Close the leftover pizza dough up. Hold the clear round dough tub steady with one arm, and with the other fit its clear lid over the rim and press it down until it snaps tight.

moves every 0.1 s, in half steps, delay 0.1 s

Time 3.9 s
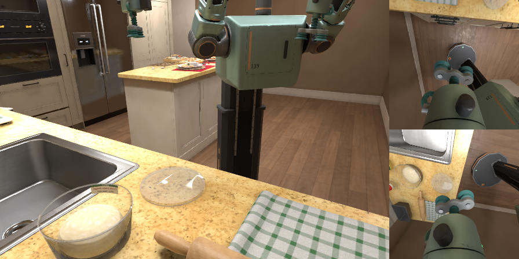C521 R462502423507599492511507599040e522430458 L572507415489599500427492568040e629441467

hold
R503512494499500501500
R510528484497500503500
R517550472494500503500
R521566462492500506500
R524578456490500507500
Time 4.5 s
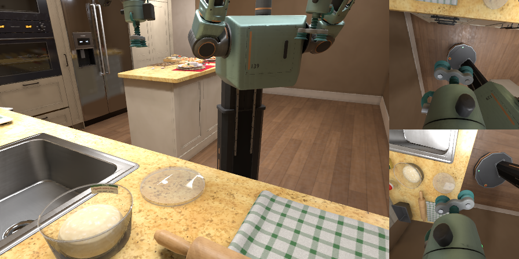C521 R466514416504599488511512599040e526434452 L572507415489599500427492568040e629441467

R525582455490500507500e528542449
R525584455490500507500e527546448
R525586455490500507500e524548453
R525586455489500506500e522550455
R528586455489500506500
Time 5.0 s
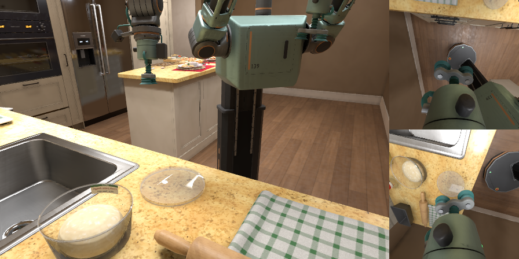C521 R472535405499598480511520597040e532447439 L572507415489599500427492568040e629441467

R527584453490500507500
R525586455490500507500
R525586455490500504500
R527586456490500504500e518566462
R524582459492500503500e518566465
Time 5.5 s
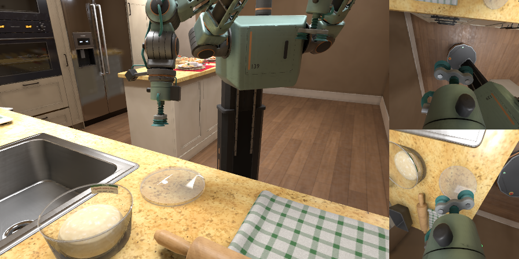C521 R479558394494596473510528596040e537462428 L572507415489599500427492568040e629441467

R521572465494500503500
R517560472496500501500
R514548477
R508532486497500500500
hold
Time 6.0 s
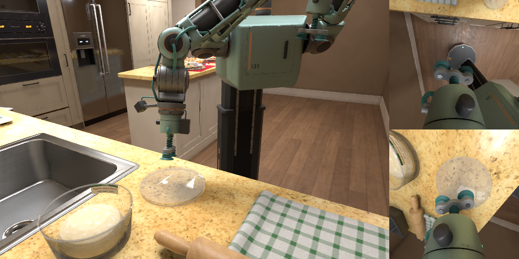C521 R483573387493595470510531595040e539474422 L572507415489599500427492568040e629441467

hold
hold
hold
hold
R501508499508500497500
R501518499518500496500
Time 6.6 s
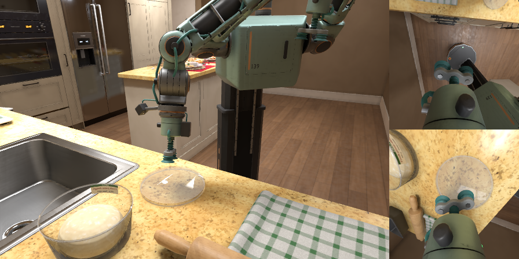C521 R484574386494596472510529595040e538474422 L572507415489599500427492568040e629441467

R501526499524500496500
R503532497528500494500
R503534497527500493500
R501532499523500494460e479530482
R501532499517500497500
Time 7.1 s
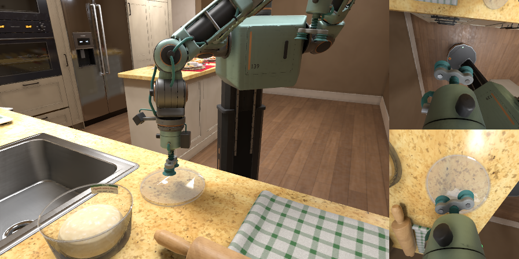C521 R484582386499600494510506599040e532480417 L572507415489599500427492568040e629441467

R503532500513500499500
R503528500
R500524500501500499500
R500518500
R500512500
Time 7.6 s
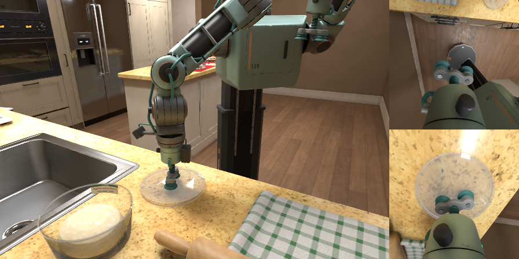C521 R484589386500600500510500599000e529485415 L572507415489599500427492568040e629441467

R501508501
hold
hold
R500506500
R500504500 L496504499499500501500
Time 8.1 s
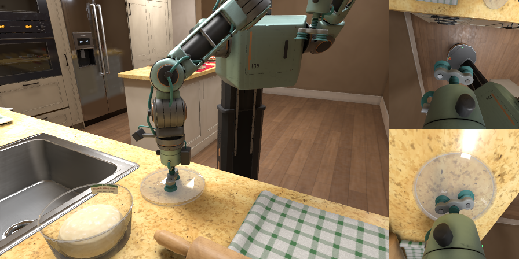C521 R484589386500600500510500599000e529485415 L572507415489599500427492568040e629441467

R500492500 L476520496493502507500
R500476500 L450540493486506514500
R497456497 L433554490480508520500
R494440494 L426562492478508523500
R490430490e500460514 L424566492476508524500
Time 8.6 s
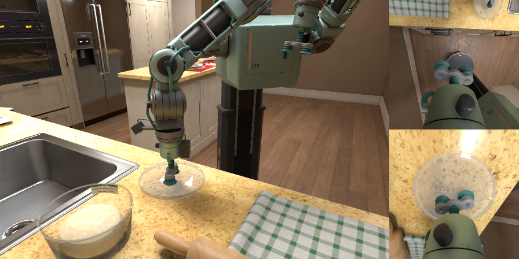C521 R484581385500600500510500599000e530479417 L560518414477597488431492572040e632448460

R486424483 L424566492475510526500
R479426473 L422566491476510527500
R472434466 L425568491476508527500
R463446458 L425570491475508526500
R454458449500502500500 L426570489476508524500
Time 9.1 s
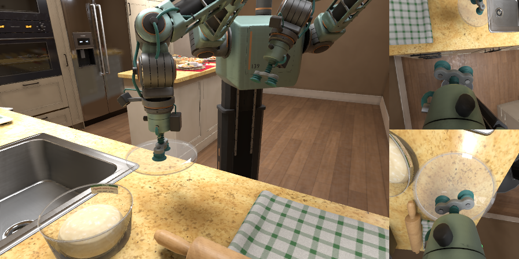C521 R478563377500600500510500599000e523470419 L540536411454584471439494579040e629462449

R449472444 L429572489478508526500
R447484439500500500500 L431574488476508527500
R447496437 L433578488475506528500
R447502437 L436578488476506527500
R449508438 L446582486476504527500
